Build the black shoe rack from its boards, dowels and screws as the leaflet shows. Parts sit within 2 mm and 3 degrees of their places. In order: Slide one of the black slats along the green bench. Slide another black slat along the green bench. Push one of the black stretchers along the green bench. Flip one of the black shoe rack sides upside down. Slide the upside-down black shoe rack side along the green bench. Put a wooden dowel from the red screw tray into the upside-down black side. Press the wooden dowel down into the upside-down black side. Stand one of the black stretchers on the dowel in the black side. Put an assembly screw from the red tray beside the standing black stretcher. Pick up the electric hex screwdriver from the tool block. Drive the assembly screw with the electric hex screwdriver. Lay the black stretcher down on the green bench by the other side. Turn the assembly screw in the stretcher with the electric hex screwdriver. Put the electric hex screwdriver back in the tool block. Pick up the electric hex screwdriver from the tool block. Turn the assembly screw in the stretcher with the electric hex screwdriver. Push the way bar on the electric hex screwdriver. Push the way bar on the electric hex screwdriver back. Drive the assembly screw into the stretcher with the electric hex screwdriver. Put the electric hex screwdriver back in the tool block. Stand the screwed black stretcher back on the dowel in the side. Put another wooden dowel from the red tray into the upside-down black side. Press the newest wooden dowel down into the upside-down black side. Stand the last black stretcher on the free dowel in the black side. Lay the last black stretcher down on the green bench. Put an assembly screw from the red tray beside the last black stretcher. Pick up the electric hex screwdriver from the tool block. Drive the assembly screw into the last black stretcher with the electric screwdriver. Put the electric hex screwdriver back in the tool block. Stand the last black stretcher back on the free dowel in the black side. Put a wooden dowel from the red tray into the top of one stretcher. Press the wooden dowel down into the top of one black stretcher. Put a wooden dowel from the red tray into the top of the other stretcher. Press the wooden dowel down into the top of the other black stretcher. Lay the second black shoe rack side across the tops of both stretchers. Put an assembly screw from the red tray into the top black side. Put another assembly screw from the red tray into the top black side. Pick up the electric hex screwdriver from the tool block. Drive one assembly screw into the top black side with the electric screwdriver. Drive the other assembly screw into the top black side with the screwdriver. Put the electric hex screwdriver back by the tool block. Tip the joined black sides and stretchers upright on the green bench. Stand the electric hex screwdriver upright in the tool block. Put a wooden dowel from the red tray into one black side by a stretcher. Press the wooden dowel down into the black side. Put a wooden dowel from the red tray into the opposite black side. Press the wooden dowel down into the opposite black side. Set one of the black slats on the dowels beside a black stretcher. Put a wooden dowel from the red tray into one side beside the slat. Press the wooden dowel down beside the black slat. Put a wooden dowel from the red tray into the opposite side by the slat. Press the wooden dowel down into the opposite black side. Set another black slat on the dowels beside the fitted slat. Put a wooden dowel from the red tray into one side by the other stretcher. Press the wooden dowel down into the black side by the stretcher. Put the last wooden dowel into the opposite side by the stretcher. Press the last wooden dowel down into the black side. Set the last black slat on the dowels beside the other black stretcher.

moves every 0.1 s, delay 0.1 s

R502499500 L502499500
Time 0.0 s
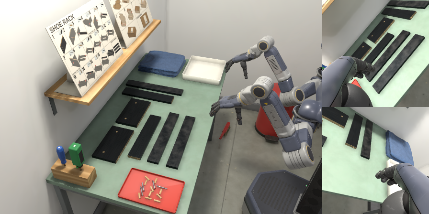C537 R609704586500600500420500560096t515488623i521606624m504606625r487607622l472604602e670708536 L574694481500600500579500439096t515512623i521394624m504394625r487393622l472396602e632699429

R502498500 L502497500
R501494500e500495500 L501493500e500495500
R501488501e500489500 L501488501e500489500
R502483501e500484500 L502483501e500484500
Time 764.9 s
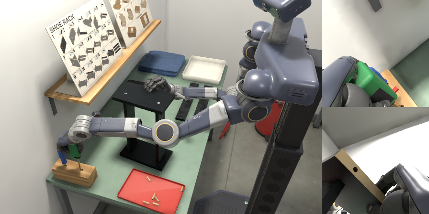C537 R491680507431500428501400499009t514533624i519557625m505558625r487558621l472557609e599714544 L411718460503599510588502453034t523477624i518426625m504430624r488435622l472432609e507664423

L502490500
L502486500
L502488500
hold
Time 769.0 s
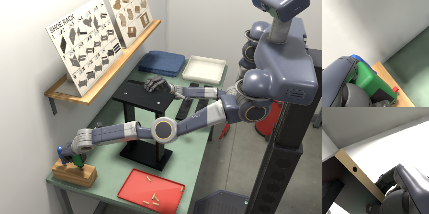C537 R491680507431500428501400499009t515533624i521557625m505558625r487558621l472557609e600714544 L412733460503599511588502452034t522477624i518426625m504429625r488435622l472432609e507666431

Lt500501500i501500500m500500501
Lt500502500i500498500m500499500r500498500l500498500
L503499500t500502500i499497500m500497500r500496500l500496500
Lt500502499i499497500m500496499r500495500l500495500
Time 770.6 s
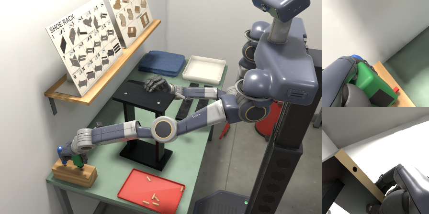C537 R491680507431500428501400500009t515533624i521557625m505558625r487558621l473557609e600714544 L412733459503599511588502452058t515487625i521413626m504416625r488414622l472414609e507666431

L501472497t501486497m500506499r500502500l500501500
L500461497t501488497i500509498m500511499r500510500l500509500
L500457496t501493499i500506499m500508500r500514500l500513500
L500461497t501496499i500503499m500505500
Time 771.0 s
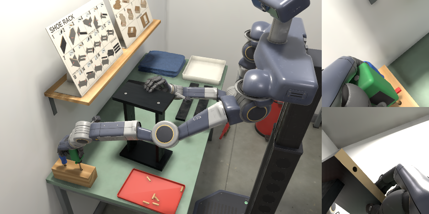C537 R491680507431500428501400500009t515533624i521557625m505558625r487558621l473557609e600714544 L411722458504599510588502452038t515477624i521423625m504425624r488421622l472420610e508666425

L501472498t501498500i500501500m500502501
L502484499t501499500m500501500
Lt500500499i499500500
L502496501t500498500i500502500m500504500l500501500
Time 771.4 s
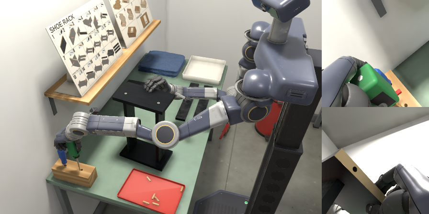C537 R491680507431500428501400500009t515533624i521557625m505558625r487558621l473557609e600714544 L411712457503599511588502452040t516479624i521423625m504426626r488429622l472427609e507663421

Lt499498500m500504500r500502500l500503500
Rt509547471l500496499 L502500500t499502500m500499500r500499500l500498500
Lt499512500i500492500m500488500r500486500l500485500
Lt500516500i500488500m500484500l500482500
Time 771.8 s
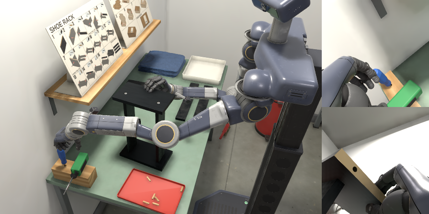C537 R491680507431500428501400500009t515533624i521557625m505558625r487558621l473557609e600714544 L411712457503599511588502452039t515479624i521425625m504427626r488429622l472427609e507662421

Lt500512500r500486499
Lr500493499l501496499
Ll501499500
R501500499
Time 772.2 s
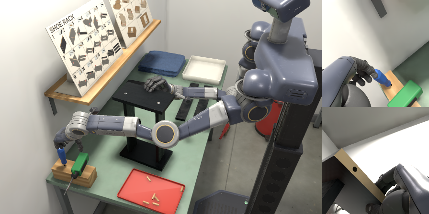C537 R491680507431500428501400499009t515533624i521557625m505558625r487558621l473557609e600714544 L411712457503599511588502452065t515493624i521413625m504413626r488413621l472411609e507662421

R499499496500499499500
R497498491502499498500
R495496485504499497500 L502499500
R492493480505499496500
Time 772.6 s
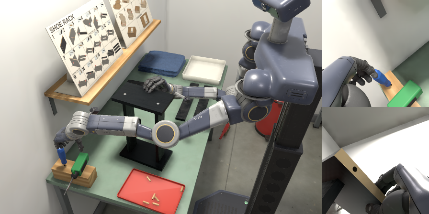C537 R490679505431503428500400497009t515533624i521557625m505558625r487558621l473557609e599714544 L411712457503599511588502452066t515494624i521413625m504413626r488412621l473410609e507662421

R489490475507499495500
R489487479509499495500
R497486497507498496500
R505487519504498498500
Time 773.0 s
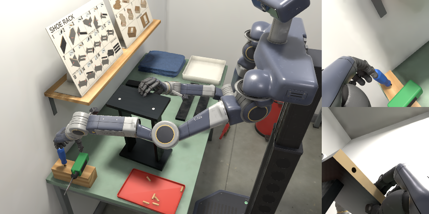C537 R485677496432517428493402484009t516532624i521557625m505557624r487557621l473556609e594712547 L411712457503599511588502452066t515494624i521413625m504413626r488412621l473410609e507662421

R513488535502498499500
R518489542500498500500e507499510
R518492543499498500500e506499510
R517495542499497501500e503498510
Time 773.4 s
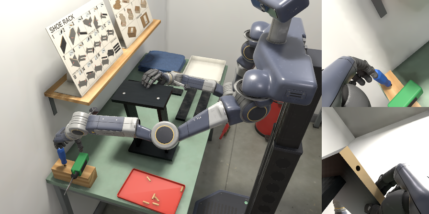C537 R490674511435520427491402481009t517532624i521557625m505556624r487555620l473554608e596712551 L411712457503599511588502452066t515494624i521413625m504413626r488412621l473410609e507663421

R515496542499497501500t506548470m499490495l504499500
R515496542499498500500
R516495542500498500500
R516496541500497501500t506549470l500500499
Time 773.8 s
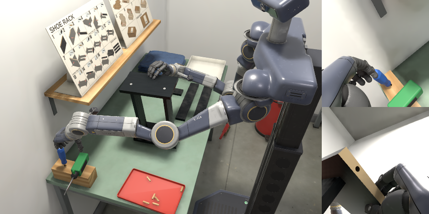C537 R496674529437520425492402480009t516532624i521556625m504556624r487555620l476554608e598712554 L410712457503599511588502452066t515494624i521413625m504413626r488412621l473410609e507663421

R516496541
R516497541500498500500
R516497541500497500500m501491496l499501500e497492521
R513498534502498499500e498491521
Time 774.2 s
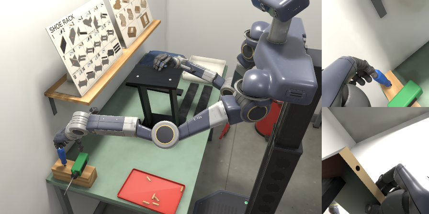C537 R502674547440521423493402479009t516532624i521556625m503556624r487555620l475555608e597710559 L411712457503599511588502452066t515494624i521413625m504413626r488412621l473410609e507663421

R506502513507498497500
R498504489510498496500m501490495l498502501
R492506470512499496500r500497499l501501500
R488507461513500496500
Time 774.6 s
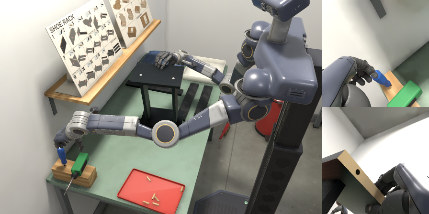C537 R504676550443531424490406468009t515532624i521556625m504557625r487557621l474557608e597707565 L411712457503599510588502452066t515494624i521413625m504413626r488412621l473410609e507662421

R486509460512500495500t507548470l503498499
R486511464511501495500m500488494l501500500
R487512471510501495500e496499502
R489512478508501496500e496498504
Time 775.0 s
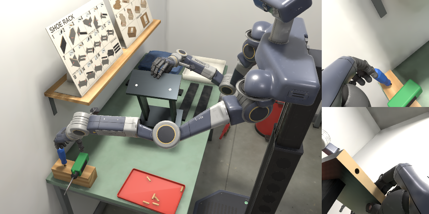C537 R499677533445547431486413452009t515534624i522558625m504559625r487559621l476558608e595707564 L411712457503599511588502452066t515494624i521413625m504413626r488412621l473410609e507662421

R491510485506501496500
R493509491504501496500
R496508497
hold
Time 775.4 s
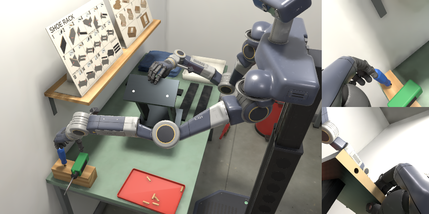C537 R496679525447553434484417446009t515534624i521559625m504559625r486559621l476559608e593706565 L411712457503599511588502452066t515494624i521413625m504413626r488412621l473410609e507662421

Rt506545472l499500500
hold
R498507503501501498500
R497508498502501498500
R496510492504501497500
R495512486505501496500
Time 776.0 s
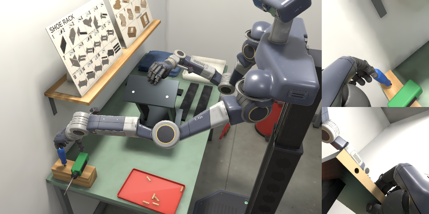C537 R496679524446554435484418445009t515535624i521559625m504559625r486559621l475559609e593707565 L411712457503599511588502452066t515494624i521413625m504413626r488412621l473410609e507662421

R494513481507500496500
R493515476509500496500
R493516472511501496500
R493518469512501496500l499498499
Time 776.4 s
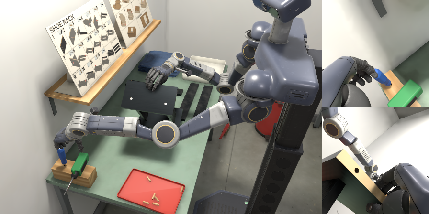C537 R494683515448561440482424437009t515535624i521559625m504559625r486559622l475559609e590706565 L411712457503599511588502452066t515494624i521413625m504413626r488412621l473410609e507662421

R493519468512501496500e486493504
R493521469513501496500
R493524473514502495500
R493528478514502495500
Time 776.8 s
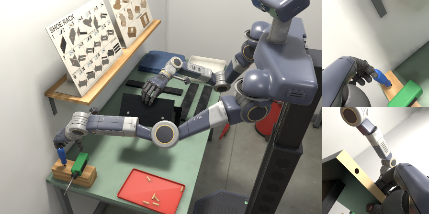C537 R490691501451574453479438424009t515534624i521559625m504559625r486559622l474559608e584703566 L411712457503599511588502452066t515494624i521413625m504413626r488412621l473410609e507662421

R492528482513503496500
R492530485513503496500
R493531488513503495500
R493533491513503495500
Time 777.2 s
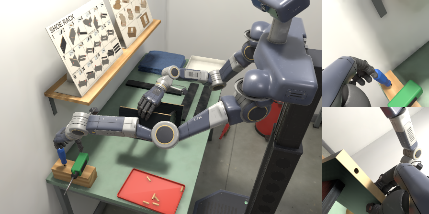C537 R486705492455584471473456414009t515534624i521558625m504559625r486559621l474559608e577700565 L411712457503599511588502452066t515494624i521413625m504413626r488412621l473410609e507662421

R493534492513503496500
R494534492513503496500
R495530492512502496500e483492493
R497525492509502497500e485492493
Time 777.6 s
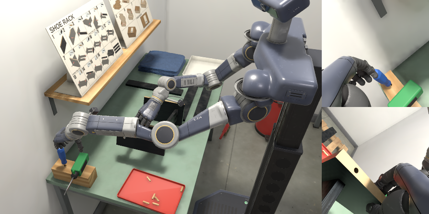C537 R483720488460591490468476408009t515534624i521558625m504559625r486559621l474559608e571698561 L411712457503599511588502452066t515494624i521413625m504413626r488412621l473410609e507662421

R498520493507501497500
R499515495505501498500
R500509498504501499500
R501503500
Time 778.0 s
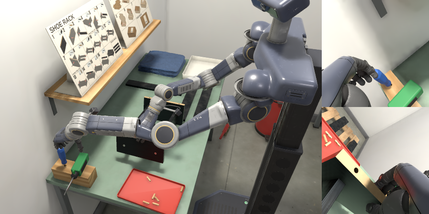C537 R481730485464593501467488406009t515534624i521558625m504559625r486559621l474559608e566696558 L411712457503599511588502452066t515494624i521413625m504413626r488412621l473410609e507662421

hold
hold
R501503499501501499500
R500509497503501498500
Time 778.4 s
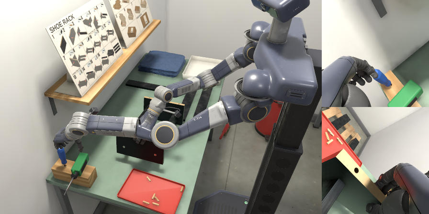C537 R481731484464593503467490406009t515534624i521558625m504559625r486559621l474559608e565695558 L411712457503599511588502452066t515494624i521413625m504413626r488412621l473410609e507662421

R499513495505500498500
R498515494505500498500
R499516493505501498500
R500515494505501498500
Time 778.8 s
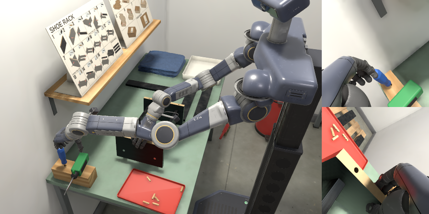C537 R480738482466594509467497406009t515534624i521558625m504559625r486559621l474559608e562694554 L411712457503599511588502452066t515494624i521413625m504413626r488412621l473410609e507662421

R501512495505500499500
R501509496504500499500
R501505498
R501501499501501499500
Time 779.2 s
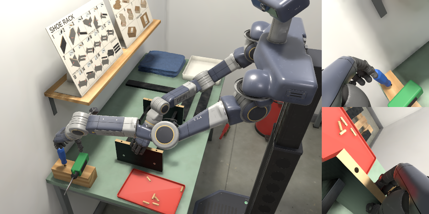C537 R479745480468594516467504406009t515534624i521558625m504559625r486559621l474559608e559693550 L411712457503599511588502452066t515494624i521413625m504413626r488412621l473410609e507662421

hold
R502500500
hold
hold
R502500500
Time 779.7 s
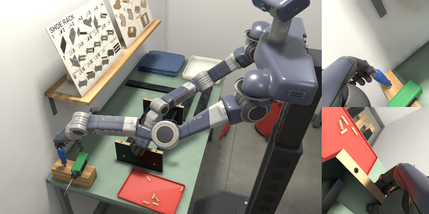C537 R479745480469594517466505406009t515534624i521558625m504559625r486559621l474558608e558692549 L411712457503599511588502452066t515494624i521413625m504413626r488412621l473410609e507662421

R502498500500500500500
hold
Ri498472486m501488495r502494498l501498500
hold
R501499501t503530486i499483492m501492497r501497499l500499500
Rt500506499i500497499m500499500r499499500l499500500
Rt500499500i500501500m500501500r499501500l499502500
Rt500498500i500503500m499503500r499503500l500503500
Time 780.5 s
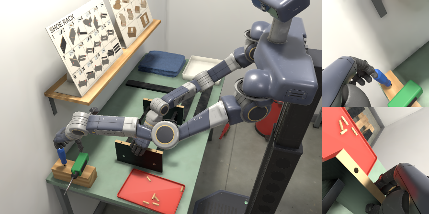C537 R479745480469594516467505406012t515532624i521559625m504559625r487559621l474558608e558692549 L411712457503599511588502452066t515494624i521413625m504413626r488412621l473410609e507662421

Rt500498499i500504500m500504500r500504500l500505500
Rt500494499i500506500m500506500r500506500l499507500
Rt500487500i500514500m500514500r501512500l499515501
Rt500484500i500517500m500517500r501513500l499517501
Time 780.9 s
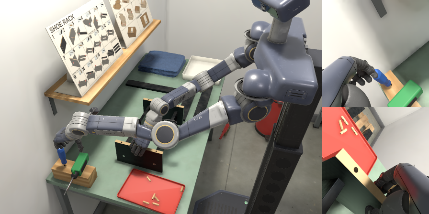C537 R479745480469594516466505406022t515528624i521564625m504565625r486564621l474565608e558692549 L411712457503599511588502452066t515494624i521413625m504413626r488412621l473410609e507662421

Ri500512500m500512500r501513500l499514501
Rt500494500r500508500
hold
Rr500502500
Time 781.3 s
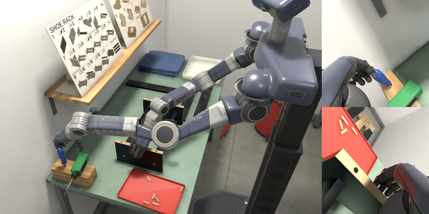C537 R479745480469594517466505406050t515514624i521579625m504579625r487579621l473581610e558692549 L411712457503599511588502452066t515494624i521413625m504413626r488412621l473410609e507662421

hold
Rt500501500
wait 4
R502498500
R502494500
R501485500
R501473501
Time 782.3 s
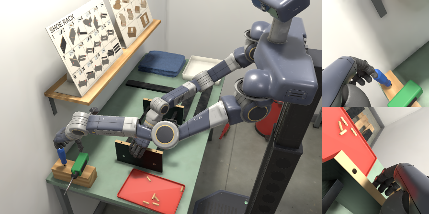C537 R479743480469594517466505406049t515514624i521579625m504579625r487580621l472581610e558692549 L411712457503599511588502452066t515494624i521413625m504413626r488412621l473410609e507662421

R501468501
R501473501
R501483500
R501492500
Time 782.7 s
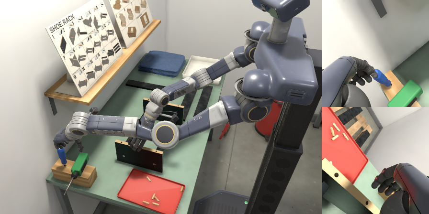C537 R479732480469594516466505406049t515514624i521579625m504579625r487580621l472581610e556690551 L411712457503599511588502452066t515494624i521413625m504413626r488412621l473410609e507662421

hold
hold
R503494507498503501500t500493500i500507500m500507500r500507500l500507500
R504488514495506502500t500485500i500515500m500515500r500515500l500511498
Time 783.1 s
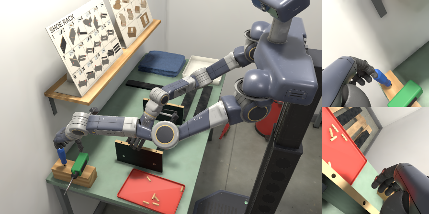C537 R479730480469594516466505406050t515514624i521579625m504579625r487580621l472582610e556689551 L411712457503599511588502452066t515494624i521413625m504413626r488412621l473410609e507662421

R505482522492509502500i500514500l500510498
R506478527490511503500t500491500l500507497
R507476530490513503500
R507476530490513503500e523511515
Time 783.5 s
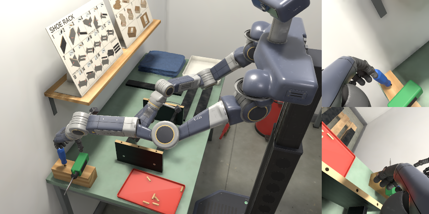C537 R481722489467594509452492413079t515500624i521594625m504593625r487594621l473593608e563694557 L411712457503599511588502452066t515494624i521413625m504413626r488412621l473410609e507662421

R507476530489513503500
R506476530489513503500
R506476530489513503500
R507476530490512503500
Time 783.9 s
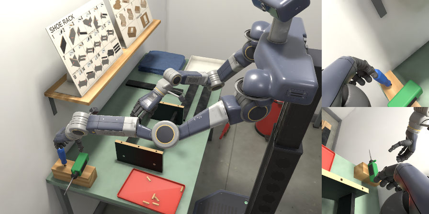C537 R483712502463593500437475427080t515499624i521594625m504594625r487595621l473592608e574700562 L411712457503599511588502452066t515494624i521413625m504413626r488412621l473410609e507662421

R507476530490512503500
R507477529489513503500
R506479527490512502500
R505482523492510502500
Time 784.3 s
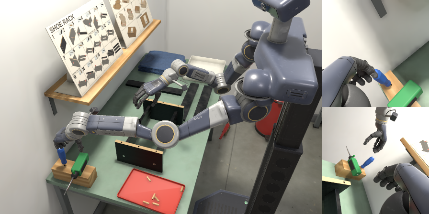C537 R485701515458591492426461445080t515499624i521594625m504594625r487595621l473592608e584705562 L411712457503599511588502452066t515494624i521413625m504413626r488412621l473410609e507662421

R504486516494507502500
R503491510496504501500
R502495505
R502499502500501500500
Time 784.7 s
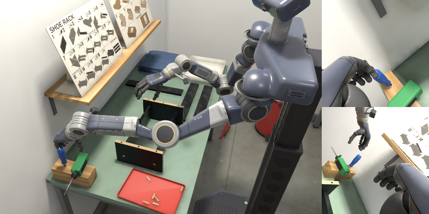C537 R486696521456589489422456456080t515499624i521594625m504594625r487595621l473592608e588706561 L411712457503599511588502452066t515494624i521413625m504413626r488412621l473410609e507662421

hold
hold
R501499500
R501501500
R501504500e498503504 Le498501502
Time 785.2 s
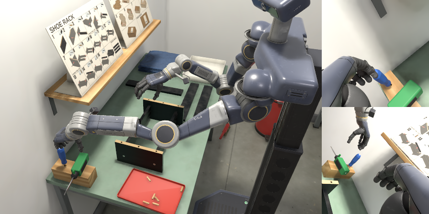C537 R486696521456589489422456456080t515499624i521594625m504594625r487595621l473592608e588706561 L411712457503599511588502452066t515494624i521413625m504413626r488412621l473410609e507662421

R501507501e498507504 L502498501e498504501
R501509501e498510502 Le498506501
R502512500e499512501 Le498507500
R502515500e499515501 Le498508500
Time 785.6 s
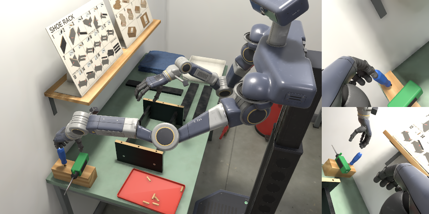C537 R486700521456589489422456456080t515499624i521594625m504594625r487595621l473592608e588709562 L411712457503599511588502452066t515494624i521413625m504413626r488412621l473410609e507664420

R501517500e499517501 L503498500e498509500
R501518500e499518501 Le497509500
R502519500e499519501 L502498500e497509501
R502520501e499520500 Le497509502
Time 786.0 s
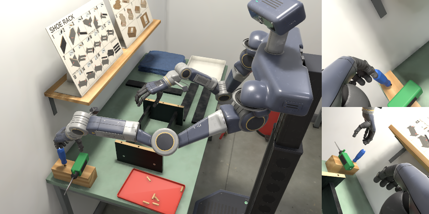C537 R486708521456589489422456456080t515499624i521594625m504594625r487595621l473592608e588717562 L411712457503599511588502452066t515494624i521413625m504413626r488412621l473410609e506669419

R501520501e499520500 Le497509502
R501519500e499519501 Le497509502
R501519500e499519501 L502499500e497508503
R501518500e498519501 Le497508503
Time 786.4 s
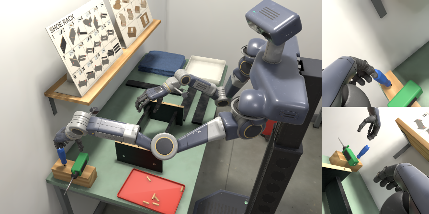C537 R486717521456589489422456456080t515499624i521594625m504594625r487595621l473592608e589726562 L411711457503599511588502452066t515494624i521413625m504413626r488412621l473410609e506674418

R502516500e497517502 Le497507504
R502513501e498514502 L502499501e498506504
R501511501e499511501 Le498504504
R501508500e499509500 Le498502503
